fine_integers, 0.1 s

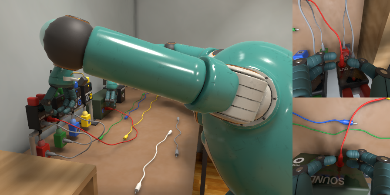R 582 -271 56, 6 0 -100, -16 99 -1, 20, tips 0 -19 129, 12 18 130, -12 18 130. L 583 137 160, 11 18 -98, 7 98 19, 22, tips 0 21 129, 12 -18 131, -12 -18 131. Base. Camera 147 709 414, 25 -92 -29, -97 -26 0
58186,-27074,5551,-2457,30727,-36,2043,0,-1933,12909,1151,1819,13047,-1151,1822,13030,58270,13653,16047,1170,30249,2886,2177,0,2094,12946,1152,-1769,13098,-1151,-1818,13084,0,0,0

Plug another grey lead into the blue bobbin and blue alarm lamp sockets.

56512,-26941,7019,-573,30728,-74,1903,0,-1936,12977,1151,1781,13030,-1152,1808,13033,56343,13086,17288,-1034,30443,2693,1933,0,1878,12943,1152,-1824,13079,-1151,-1705,13052,0,0,0
